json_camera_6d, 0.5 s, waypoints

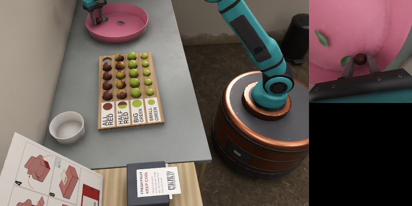R -291 -428 1261, 0 65 76, -69 55 -47, 36. Camera 721, 0 -64 -77
{"arm": {"position": [-0.291, -0.428, 1.261], "rotation": [0.721, 0.529, -0.447, -0.693, 0.549, -0.467], "gripper": 0.036}}

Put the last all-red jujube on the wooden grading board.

{"arm": {"position": [-0.282, -0.438, 1.192], "rotation": [0.721, 0.529, -0.448, -0.693, 0.550, -0.467], "gripper": 0.034}}
